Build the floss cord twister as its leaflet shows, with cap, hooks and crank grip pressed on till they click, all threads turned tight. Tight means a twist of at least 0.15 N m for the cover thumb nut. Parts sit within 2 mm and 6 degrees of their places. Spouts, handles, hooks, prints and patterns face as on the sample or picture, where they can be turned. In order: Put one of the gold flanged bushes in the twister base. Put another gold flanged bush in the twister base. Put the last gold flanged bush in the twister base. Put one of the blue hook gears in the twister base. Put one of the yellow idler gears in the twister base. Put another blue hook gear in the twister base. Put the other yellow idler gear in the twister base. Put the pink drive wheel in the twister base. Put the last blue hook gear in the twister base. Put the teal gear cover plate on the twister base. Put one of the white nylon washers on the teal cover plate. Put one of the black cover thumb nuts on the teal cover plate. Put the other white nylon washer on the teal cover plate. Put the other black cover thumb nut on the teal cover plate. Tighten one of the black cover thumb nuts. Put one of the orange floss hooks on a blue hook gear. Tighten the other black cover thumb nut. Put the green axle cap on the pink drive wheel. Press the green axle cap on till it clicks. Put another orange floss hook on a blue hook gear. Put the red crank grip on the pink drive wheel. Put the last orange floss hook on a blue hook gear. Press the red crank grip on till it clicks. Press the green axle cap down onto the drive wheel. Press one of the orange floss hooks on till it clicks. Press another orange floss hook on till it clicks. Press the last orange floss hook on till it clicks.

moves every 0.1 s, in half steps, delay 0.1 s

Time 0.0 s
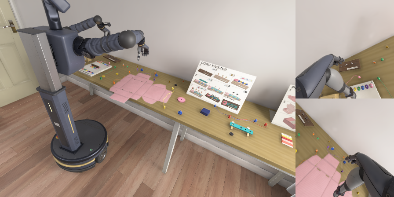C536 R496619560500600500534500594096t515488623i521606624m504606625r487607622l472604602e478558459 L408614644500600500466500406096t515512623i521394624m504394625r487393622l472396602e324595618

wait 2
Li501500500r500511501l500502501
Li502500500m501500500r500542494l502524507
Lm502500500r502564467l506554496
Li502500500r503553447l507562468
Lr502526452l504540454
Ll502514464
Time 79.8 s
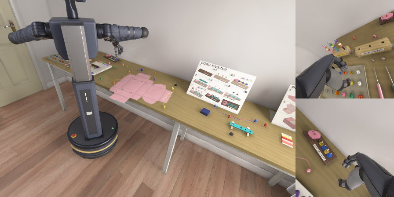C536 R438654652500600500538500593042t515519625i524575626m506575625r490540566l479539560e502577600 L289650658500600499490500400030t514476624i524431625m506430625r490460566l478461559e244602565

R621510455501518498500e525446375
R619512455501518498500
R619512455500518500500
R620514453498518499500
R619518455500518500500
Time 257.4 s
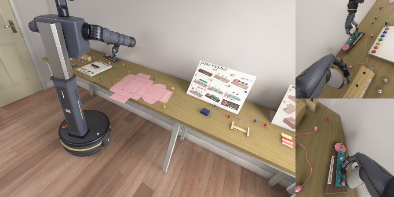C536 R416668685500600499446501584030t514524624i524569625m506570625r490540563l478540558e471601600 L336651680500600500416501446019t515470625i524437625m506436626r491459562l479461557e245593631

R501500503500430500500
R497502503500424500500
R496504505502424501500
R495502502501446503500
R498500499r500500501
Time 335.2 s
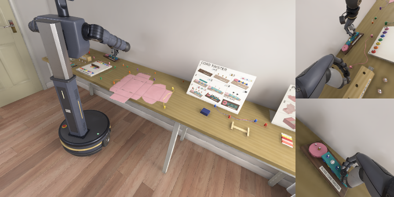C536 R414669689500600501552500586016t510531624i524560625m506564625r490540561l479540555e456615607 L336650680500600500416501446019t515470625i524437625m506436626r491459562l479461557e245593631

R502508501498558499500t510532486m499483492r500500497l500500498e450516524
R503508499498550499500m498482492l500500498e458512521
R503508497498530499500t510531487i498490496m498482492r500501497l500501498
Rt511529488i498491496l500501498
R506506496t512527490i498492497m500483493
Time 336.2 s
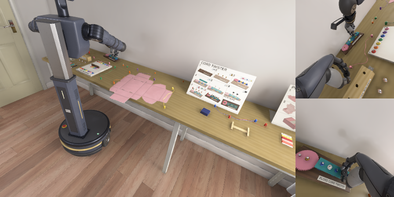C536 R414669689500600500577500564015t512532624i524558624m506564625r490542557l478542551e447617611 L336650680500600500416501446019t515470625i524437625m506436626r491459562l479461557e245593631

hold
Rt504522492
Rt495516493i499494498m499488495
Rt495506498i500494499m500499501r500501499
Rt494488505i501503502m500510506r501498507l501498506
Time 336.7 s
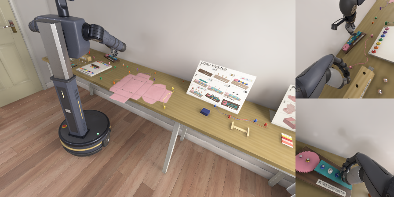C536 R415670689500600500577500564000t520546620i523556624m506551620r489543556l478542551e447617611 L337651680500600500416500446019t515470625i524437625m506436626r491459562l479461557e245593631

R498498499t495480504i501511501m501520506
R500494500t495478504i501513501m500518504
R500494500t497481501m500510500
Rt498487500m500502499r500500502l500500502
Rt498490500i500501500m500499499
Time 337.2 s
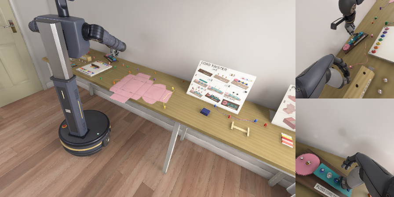C536 R415669689500600500577500563031t516524624i524569626m506570625r491540563l479540557e447617611 L336651680500600500416501446019t515470625i524437625m506436626r491459562l479461557e245593631

Rt498493500r500500502
Rr500500502l500500501
Rt498498501
R501500498t498496500i500503500m500503500l500499501
Rt498497500
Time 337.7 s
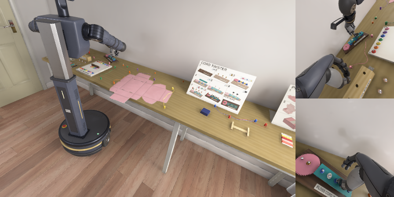C536 R414669689500600500577500564036t515519624i524570626m506570625r491540566l478540559e447617611 L336651680500600500416501446019t515470625i524437625m506436626r491459562l479461557e245593631

Rt498498500
R499500502
R499496502t498500501
R500488500t499501500
R501480498t500502500
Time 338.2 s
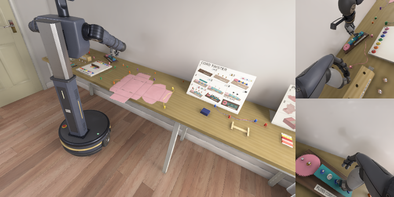C536 R414669689500600500577500564039t514518625i524572626m506572625r491540566l478539559e447617611 L336651680500600500416501446019t515470625i524437625m506436626r491459562l479461557e245593631

R500478500t500503500
R500478500
R499478502t501502500
R501480503
hold
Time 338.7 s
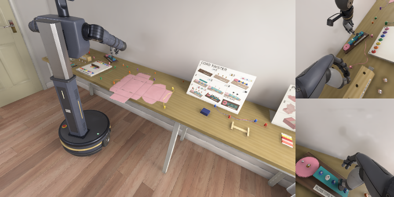C536 R414663690500600500577500564036t514521625i524572626m506572625r491540566l478539559e448615612 L336651680500600500416501446019t515470625i524437625m506436626r491459562l479461557e245593631

hold
hold
R494500487500476500500t500502500i500498500m500499500
R490500475502454501500t501507499i499496499m500497499r500500499l501500499
R491500467502444501500t500503500i500498500m500499500r499500500l501500500e559490462
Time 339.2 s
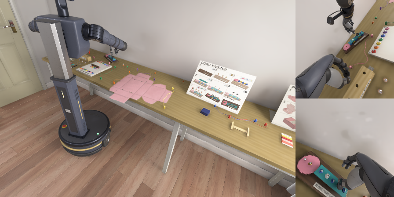C536 R413663687500600500566500575033t515523624i524570625m506571625r491540566l478539559e453615609 L336651680501600500416501446019t515470625i524437625m506436626r491459562l479461557e245593631

R491500467500444500500t501506499i499497500m500497500r500500499l500500499
R490498469499444502500t500498500i500501500m500499500r500500501l500500501
R489502472499448502500m500499500
R494512483500466500500
R498524493
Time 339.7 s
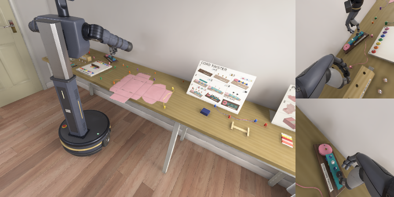C536 R411663680500600500526500597031t515524624i523570625m506569625r490540566l479539560e464612600 L336651680500600500416501446019t515470625i524437625m506436626r491459562l479461557e245593631

R498528499
R498528499
R500516500
hold
R500500500
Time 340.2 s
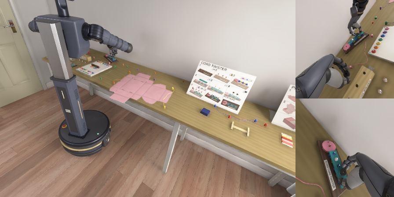C536 R411669680500600500525500597031t515524624i523570625m506569625r490540566l479539560e464614599 L336650680500600500416501446019t515470625i524437625m506436626r491459562l479461557e245593631

hold
Rt500503500i500497500m500497500
Rt500510500i500490500m500490500
Rt500508498i500497499m500497499r500500499l500500499
Rt500501500i500499500m500498500
Rt500503499i500497499m500497499
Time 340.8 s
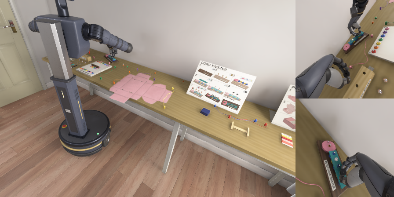C536 R411669680500600500525500597021t515530623i524566625m506565625r490540566l479539559e464615599 L336651680500600500416501446019t515470625i524437625m506436626r491459562l479461557e245593631

Rt501517495i499490498m500489497r500500498l500500498
Rt503529489i498484496m499484494r500500497l501500497
Rt502523492i498488497m499488495
R498500499500504500500i498488496r500500497l501501497
R498506499500522500500m500489495r500500497
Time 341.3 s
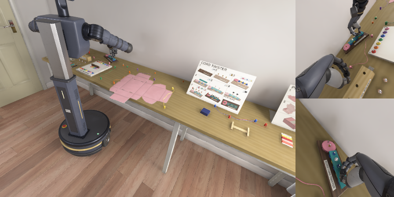C536 R411669680500600500527500596016t515532624i524563625m505562625r491540563l479539556e463615600 L336651680500600500416501446019t515470625i524437625m506436626r491459562l479461557e245593631

R498510499500544500500l500500498e470514519
R499510497500554500500t503524491m500488495r500500497l500500498
R501510498498558499500t506527489i498487496m500486494l500500498
R501510498497558501500t508530487i497486495m500483493r499501497l500501498
R503508499498554499500t510531486i497485495m500482492l500501498
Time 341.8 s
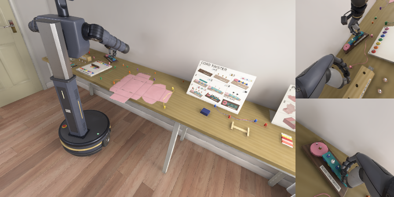C536 R410669680499600501566500575014t509533623i524560624m506564625r490540558l479540553e453619605 L336651680500600500416501446019t515470625i524437625m506436626r491459562l479461557e245593631

R503508497498536499500t512531486i497487495m499481491
Rt514530487r500501499l500501499
Rt516528488i497489496m498481491
Rt516527489i498490496m499482492r500501499l500501499
Rt516525490i498491496m499483492r500501499
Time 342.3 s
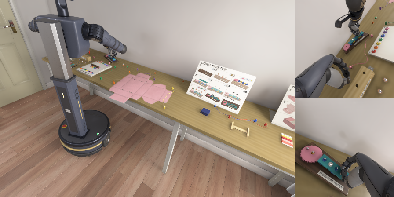C536 R411669680500600501577500564014t509533623i524560625m507564625r490542557l478541551e449621607 L336651680500600500416501446019t515470625i524437625m506436626r491459562l479461557e245593631

Rt515524490m498484493
Rt515524491r500501499
Rt515525490
Rt515527489i496487496m500484493
Rt514528488i496485495
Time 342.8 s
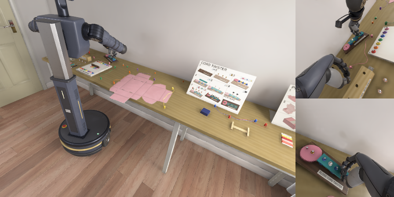C536 R411669680500600501577500564014t512533623i525562625m505562625r490543556l478542551e450621607 L336650680500600500416501446019t515470625i524437625m506436626r491459562l479461557e245593631

Rt514528487
hold
hold
R502502501t511521492i497488496m500489495
R502498501t504507499i499496499m500496499
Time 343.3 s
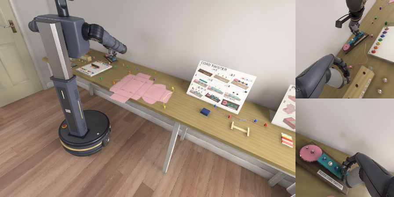C536 R411669680500600500577500564014t513533623i525563625m505563625r490543556l478542551e450621607 L336650680500600500416501446019t515470625i524437625m506436626r491459562l479461557e245593631

Rt500499500i500501500m500501500
Rt500498500i500502500m500502500
R500498500t501497500i500504500m500503500
Rt501497500i500504500m500504500
Rt502494500i499505500m501505500r500500503l500498504
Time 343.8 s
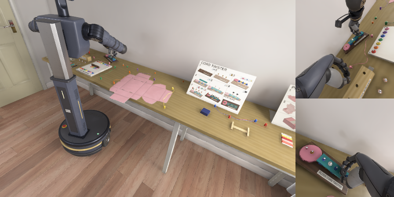C536 R411669680500600500577500564022t512529623i525566625m505566625r490543556l478542551e450620607 L336650680500600500416501446019t515470625i524437625m506436626r491459562l479461557e245593631

Rt502495501i499503500m501503500r500499503l500499503
Rm501502500r500498507l501498506
Rr500499503l501499503
R502498501500474500500t501499500l500500502e524488492
R502498501500430500500r500500502l500500502
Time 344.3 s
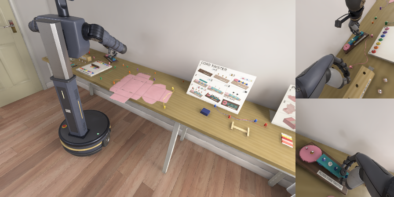C536 R411669680500600500573500569030t514524624i524569625m506570625r490541561l478539556e451620606 L336651680500600500416501446019t515470625i524437625m506436626r491459562l479461557e245593631

R503498499500422500500
R501498496500456500500
Rr500500502l500500502
R497500501500498500500r500500502
Rl501500501
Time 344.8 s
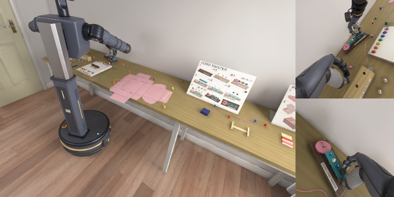C536 R411669680500600500544500590031t515524624i524569625m506570625r490541564l478539559e459617602 L336651680500600500416501446019t515470625i524437625m506436626r491459562l479461557e245593631

Rr500499501l501500501
Rt500508500i500492500m500495500r500499501
R500500500t500510500i500490500
Rt500507500i500495500m500495500
Rt500501500m500495500
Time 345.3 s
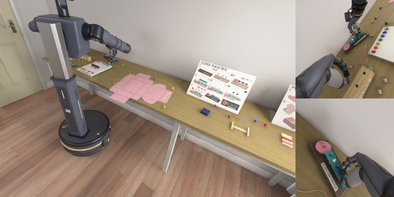C536 R411669680500600500544500590019t515530625i524563626m506565625r490540566l479539560e459617602 L336650680500600500416501446019t515470625i524437625m506436626r491459562l479461557e245593631

Rt500498500m500495500
Rt501508498i499494499m500497499l500500499
Rt503521493i498488497m500492496r500500498l500500497
Rt503528490i498486496m500490495r500500497
R498504499500512500500t503526491m500490495
R498508499502532501500m500489495r500500497l501501498e477508515
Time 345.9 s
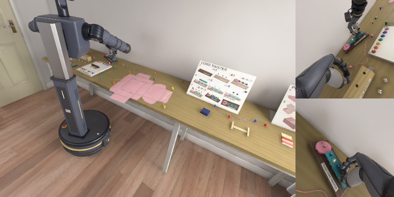C536 R411669680500600500545500589016t515532624i525561626m506563625r490540564l479539557e459617602 L336650680500600500416501446019t515470625i524437625m506436626r491459562l479461557e245593631

R498512499500548500500t503525490i497487495r500500497l501501498
R500510500498554499500t505526489i497486495m499487494l501501498
R500510500498554499500t507527489m499486494r500500497l500500498
R503510499498554499500t509527489l500500498
R503508499498544499500t511526490i497489496r500501497l500500498
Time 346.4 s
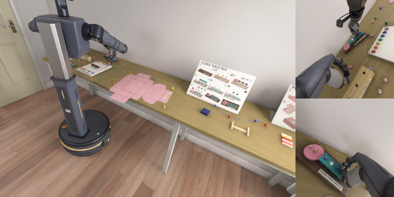C536 R410669680500600501578500562014t508533623i525559625m506565625r490540560l479540554e448621608 L336650680500600500416501446019t515470625i524437625m506436626r491459562l479461557e245593631

R501508496498524499500t513525490l500500498
R501508496t515524492i497491497l500501498
Rt516522492m499485494r499501498
Rt517522493i497492497m499486494
Rt517520493r499501499
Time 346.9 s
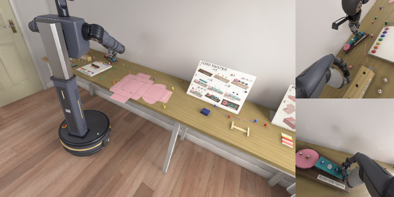C536 R410669680500600501586500550014t508533623i525559625m507565625r490541557l478541551e445622609 L336650680500600500416501446019t515470625i524437625m506436626r491459562l479461557e245593631

Rt514520493i497492497m499487495r500502499
Rt501516494i499496498
Rt493507497m500497499
Rt493503499i500498499m500501500
Rt493504499i500496499m500500501
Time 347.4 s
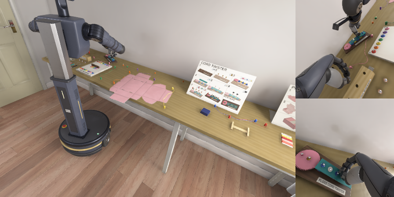C536 R411670680500600500587500550000t523545620i523556623m506555622r490543556l478541551e445622609 L337651680500600500416501446019t515470625i524437625m506436626r491459562l479461557e245593631

Rt495501500i500497500m500500501
Rt495499501i500499500m500501501
Rm500501501
R501496498t496496501i500501500m500503501r500500501l500500501
R501492498t496489502i500507501m500507502r500499504l501498503
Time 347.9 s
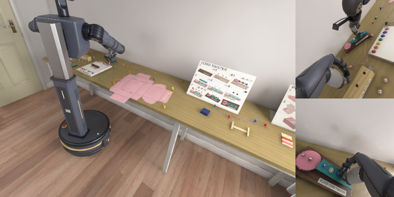C536 R411670680500600500587500550000t519543621i523556624m506557623r490543556l478541551e445622609 L336651680500600500416501446019t515470625i524437625m506436626r491459562l479461557e245593631

R502492501t496482503i501512502m500511502r500499506l501498505
Rt497482502i500512501m500510501r500498508l501498507
Rt497484502
R499500497t498489501i500503500r500498503
Rt498491501r500500502
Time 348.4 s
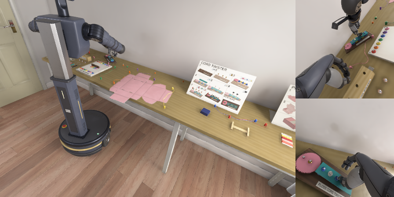C536 R411669680500600500587500550030t515524624i523569625m506569625r490540565l479539559e445621609 L336651680500600500416501446019t515470625i524437625m506436626r491459562l479461557e245593631

Rr500500501l500500501
hold
Rt499499500
Rt500501500i500499500
Rt501507499i500497499m500499500l500500499
Rt501512498i499495499m500497499r500500497l500500497
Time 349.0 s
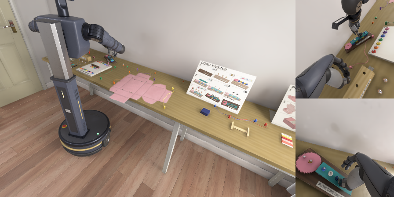C536 R411669680500600500587500550034t515520625i524568625m506569625r490540566l479539560e445621609 L336651680500600500416501446019t515470625i524437625m506436626r491459562l479461557e245593631

Rt501514498i499495499m500495499l501500497
Rt500511498i499496499r500500497
Rt500507498m500496499r500500497l501501497
Rt499493501i501504501m500503501r500500502l500500502
R501498503r500500502
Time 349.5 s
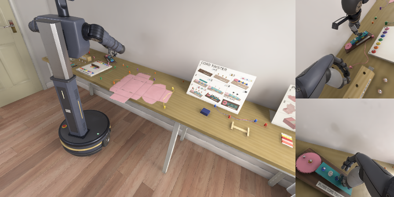C536 R411669680500600500587500550016t516533622i523564624m506564624r490540562l479539556e445621609 L336651680500600500416501446019t515470625i524437625m506436626r491459562l479461557e245593631

R501496503t499492502r500500504l500500503
R500490500t500497501l500500502
R499484497i500501500
R501480498e507488505
R500480500
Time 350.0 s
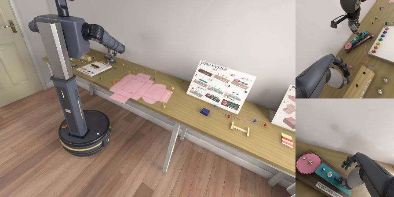C536 R411666680500600500587500550028t515525624i524568625m506568625r490540566l479539560e446620610 L336651680500600500416501446019t515470625i524437625m506436626r491459562l479461557e245593631

R499480502
R499482502
R500488500
hold
hold
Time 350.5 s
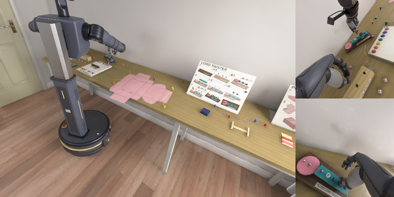C536 R411663680500600500587500550028t515525624i524568625m506568625r490540566l479539560e446619611 L336651680500600500416501446019t515470625i524437625m506436626r491459562l479461557e245593631

R501500498t500499500i500501500m500502500
R495500485500502500500
R489500472502506501500
R485500465502506501500t500499500
R487500467500506500500
R491512479
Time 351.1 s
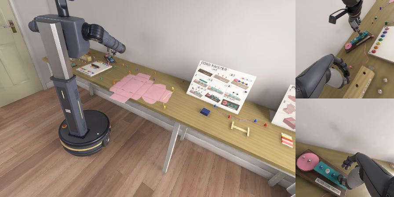C536 R409663675500600501588500547030t515525624i524569625m506570625r490540566l479539560e446621608 L336651680500600500416501446019t515470625i524437625m506436626r491459562l479461557e245593631

R496524492
R501528498
R500526500
R500516500
R500506500
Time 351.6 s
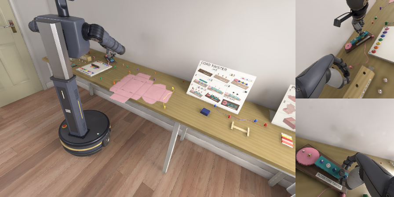C536 R408668673500600500589500546030t515524624i524569625m506570625r490540566l479539560e445624607 L336651680500600500416501446019t515470625i524437625m506436626r491459562l479461557e245593631

hold
hold
Rt500504500i500496500m500497500
Rt500505500i500495500m500491500
Rm500496500
Rt500504500i500495500m500495500
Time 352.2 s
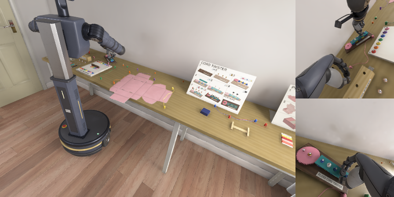C536 R408669673500600500589500546021t515528624i524565625m506564625r490540566l479539560e445624607 L336651680500600500416501446019t515470625i524437625m506436626r491459562l479461557e245593631

Rt500504500i500495500m500501500
Ri500498500
Rm500498499
Rt501508497i499496498m500495498r500500498l500500498
Rt501509497i499495498r500500497l501500497
Re503494503
Rt501510498i499494499m500495499r500500497l501501497
R501498503500498500500r500500497
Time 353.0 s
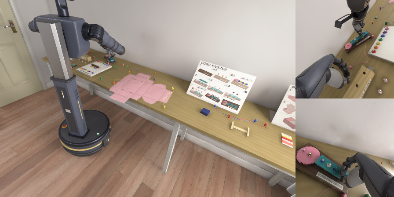C536 R408669673500600500589500546018t515531624i524563625m506563625r490540563l479539557e446623607 L336651680500600500416501446019t515470625i524437625m506436626r491459562l479461557e245593631

R506500507499494502500l500500498
R512500513499488502500t501511497i499494498r500500497l500500498
R516500514500484500500t501512496l500500498
R516500514500484500500r499500497l500501498
R516500514500484500500
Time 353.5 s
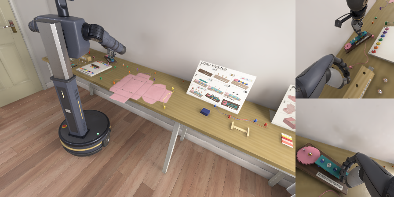C536 R410669675500600500584500554017t515530624i524562625m506562625r491540559l479540554e449621607 L336650680500600500416501446019t515470625i524437625m506436626r491459562l479461557e245593631

R516498514500484500500r500501498l500501498
R518498515500484500500t501512497m500495498
R518500515500484500500
R516500514500486500500r499501499l500501499
R513500511500488500500
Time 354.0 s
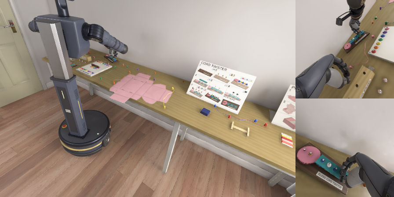C536 R415669679500600500576501566017t515530624i524562625m506562625r491541557l479541551e453619605 L336651680500600500416501446019t515470625i524437625m506436626r491459562l479461557e245593631

R509500510502490501500
Rt501513496r500502499
hold
hold
hold
hold
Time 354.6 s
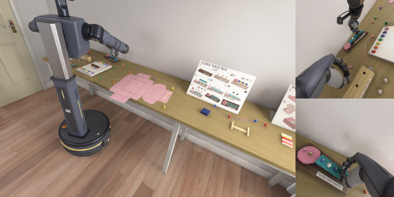C536 R416669681499600500572500570017t515531624i524562625m506562625r490543556l478542551e455619605 L336651680500600500416501446019t515470625i524437625m506436626r491459562l479461557e245593631

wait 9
R500498500t500511497
R500496500t500505499i500498500m500498500
R500490500t500499500i500501500m500501500
R503480499t500498500i500502500m500502500
R508462495500498500500t500497500i500503500m500503500
R518450485500496500500t500494500i500506500m500506500r500499501l500499501e530474494
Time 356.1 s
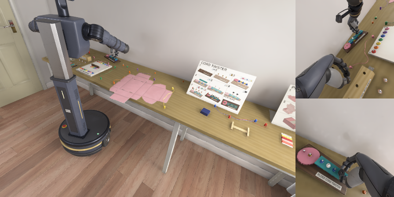C536 R417664681499600500572500570021t515529624i524564625m506564625r490543556l478542551e456617604 L336651680500600500416501446019t515470625i524437625m506436626r491459562l479461557e245593631

R549446465500492500500t500492500i500509500m500509500r500499502
R581452443498490499500r500498506l501498505
R599462428498488499500r500499504l501499504
R603472423500486500500r500499507l501499506e589460399
R597480427500488500500e580454395
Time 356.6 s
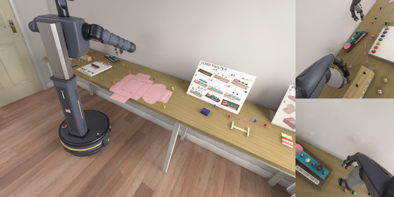C536 R437653666500600500565500576037t515521624i524573625m507573625r490541561l479540556e476609587 L337650680500600500416501446019t515470625i524437625m506436626r491459562l479461557e245593631

R585482438500490500500r500499505l500499504
R559488456r500500502l500500502
R535494475497498501500r500500501l500500501
R516498491
R505500498500500500500
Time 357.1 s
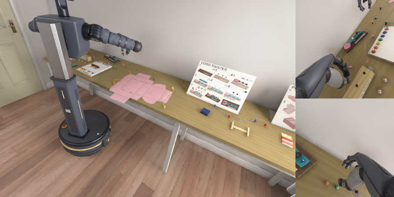C536 R451650656499600500561501579038t515521624i524573625m506573625r490541566l479539559e486601571 L336650680500600500416501446019t515470625i524437625m506436626r491459562l479461557e245593631

R500500500
hold
hold
B493500495
B482500486
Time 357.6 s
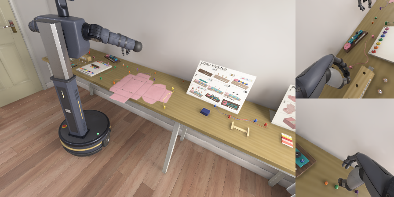C536 R452651655500600500561500579038t515521624i524573625m507573625r490541566l479539559e486601570 L337651680500600500416500446019t515470625i524437625m506436626r491459562l479461557e245593631

B468501476
L502494490 B457501467
R502496488 B447502460
B441502455
B436503452
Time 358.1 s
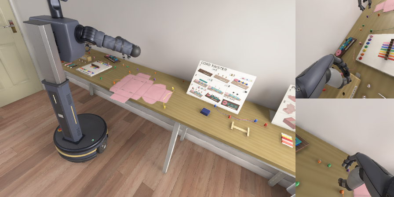C536 R459651618500600500571500571038t515521624i524573625m507573625r490541566l479539559e482601530 L348651657500600500410500457019t515470625i524437625m506436626r491459562l479461557e251593621

B435503452
B437503453
R498498499 B442502458
B449502463
B459501470
